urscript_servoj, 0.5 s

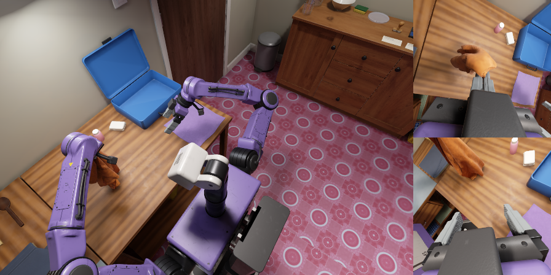R joints 151 79 62 123 -32 -82 28, 432 -207 282, 37 56 -74, 70 -69 -18, 94. L joints 151 29 59 91 -31 -83 82, 536 88 341, 47 -16 -87, 5 -98 21, 5. Torso joints 607. Base. Camera -74 196 1085, 33 -45 -83, -83 -56 -3
servoj([2.6284, 1.3814, 1.0857, 2.1428, -0.5594, -1.4305, 0.4905]) # right
rq_move(0) # right
servoj([2.6385, 0.5006, 1.0289, 1.5951, -0.5420, -1.4493, 1.4260]) # left
rq_move(240) # left
set_torso([0.607])
set_base([0.000, 0.000, 0.0000])

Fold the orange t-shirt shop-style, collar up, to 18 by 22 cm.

servoj([2.6160, 1.5224, 1.1142, 2.1408, -0.4577, -1.3888, 0.1716]) # right
servoj([2.7415, 0.4753, 1.1051, 1.4441, -0.5676, -1.4544, 1.3986]) # left
rq_move(247) # left
set_base([0.000, 0.000, -0.0003])
